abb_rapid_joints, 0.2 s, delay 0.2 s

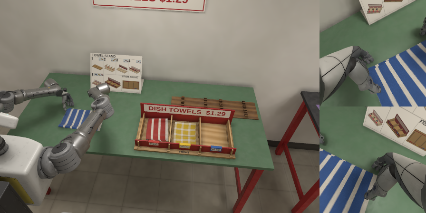R joints 78 26 -96 47 99 -48 42, 805 -127 47, -37 21 -91, 93 0 -37, 85, tips 10 0 134, 25 102 135, 6 102 135, -11 102 132. L joints 76 26 -89 50 91 -50 46, 800 116 46, -36 -21 -91, -93 0 37, 85, tips 10 0 134, 25 -101 136, 7 -102 135, -11 -102 131. Torso joints 763. Base. Camera -464 -684 1363, 71 7 -70, 11 -99 1
T_ROB_R: MoveAbsJ [78.4,25.9,-95.6,47.5,99.4,-47.7,42.0], vmax, fine, tool0;
T_ROB_R: g_MoveTo 85.4;
T_ROB_R: Set_thumb [10.4,0.3,133.8];
T_ROB_R: Set_index [24.7,102.0,135.2];
T_ROB_R: Set_middle [6.3,101.7,135.4];
T_ROB_R: Set_ring [-11.4,102.1,131.6];
T_ROB_L: MoveAbsJ [76.1,26.2,-89.5,49.9,91.3,-50.3,45.5], vmax, fine, tool0;
T_ROB_L: g_MoveTo 85.0;
T_ROB_L: Set_thumb [10.4,-0.2,133.7];
T_ROB_L: Set_index [24.9,-101.3,135.5];
T_ROB_L: Set_middle [6.8,-101.6,135.0];
T_ROB_L: Set_ring [-11.5,-101.9,131.4];
Set_torso [762.8];
Set_base [0.0,0.0,0.0];

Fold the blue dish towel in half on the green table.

T_ROB_R: MoveAbsJ [78.4,25.5,-95.4,46.8,99.5,-47.9,41.5], vmax, fine, tool0;
T_ROB_R: g_MoveTo 85.2;
T_ROB_R: Set_thumb [10.7,0.0,133.0];
T_ROB_R: Set_index [24.7,102.0,135.1];
T_ROB_R: Set_middle [6.0,101.7,134.8];
T_ROB_R: Set_ring [-11.4,102.3,131.6];
T_ROB_L: MoveAbsJ [76.1,25.8,-89.2,48.8,91.6,-50.5,44.7], vmax, fine, tool0;
T_ROB_L: Set_thumb [10.3,-0.4,133.8];
T_ROB_L: Set_index [24.8,-101.4,135.5];
T_ROB_L: Set_middle [6.9,-101.7,134.9];
T_ROB_L: Set_ring [-11.5,-102.1,131.4];
Set_base [0.0,-0.1,0.0];
